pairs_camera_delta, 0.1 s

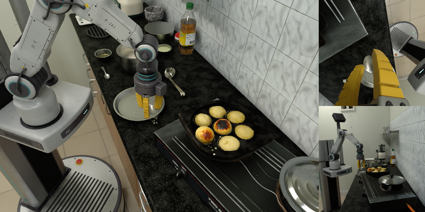R -37 13 885, 0 73 68, -93 25 -28, 42. Camera 758, 1 -73 -68

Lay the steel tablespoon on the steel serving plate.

position x=-8 y=-32 z=+40 rotation rx=+0.0 ry=-0.1 rz=+0.0 grip=-3
